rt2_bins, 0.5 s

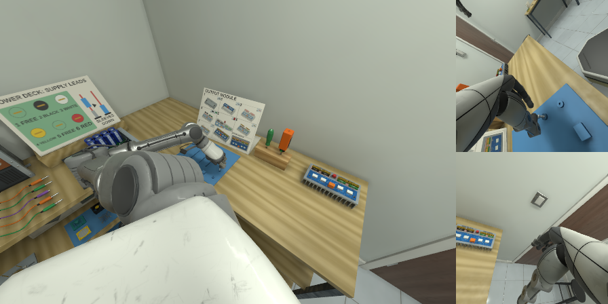R 560 -47 406, 0 0 -100, 100 0 0, 104, tips 9 -10 133, 25 112 135, 7 113 135, -11 113 131. L 278 552 57, 24 14 -96, -50 87 0, 5, tips 17 -35 122, 19 -66 124, 6 -47 80, -11 -44 71. Base. Head 63 45. Camera 90 75 660, 32 63 -70, 89 -46 0

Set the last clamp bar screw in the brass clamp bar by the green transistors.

0 128 128 128 128 128 128 0 128 128 128 128 128 128 128 128 128 128 128 128 133 130 123 119 147 128 240 128 128 128 128 128 128 128 128 128 128 128 128 128 128 128 128 128
